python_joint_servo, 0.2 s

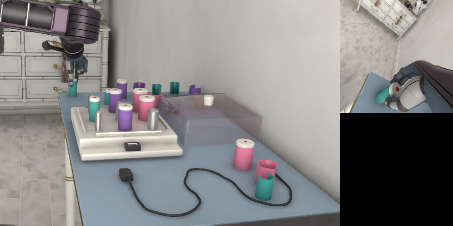R joints 85 -1 -104 111 60 -46 34, 287 216 52, 0 1 -100, 0 100 1, 23, tips 13 20 105, 21 56 105, 5 55 106, -8 34 56, -18 32 50. Torso joints 590. Base. Camera 579 -1242 418, 3 95 -30, 100 -1 7
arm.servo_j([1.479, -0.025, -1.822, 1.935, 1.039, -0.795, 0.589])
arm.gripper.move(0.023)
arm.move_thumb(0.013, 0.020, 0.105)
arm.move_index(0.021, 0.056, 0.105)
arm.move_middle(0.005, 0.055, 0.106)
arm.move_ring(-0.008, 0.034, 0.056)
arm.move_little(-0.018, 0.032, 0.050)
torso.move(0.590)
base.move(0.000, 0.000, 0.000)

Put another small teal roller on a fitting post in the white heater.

arm.servo_j([1.493, -0.018, -1.813, 1.946, 1.055, -0.798, 0.587])
arm.gripper.move(0.007)
arm.move_thumb(0.014, 0.031, 0.102)
arm.move_index(0.020, 0.053, 0.104)
arm.move_middle(0.005, 0.050, 0.104)
arm.move_ring(-0.008, 0.034, 0.054)
arm.move_little(-0.018, 0.033, 0.049)
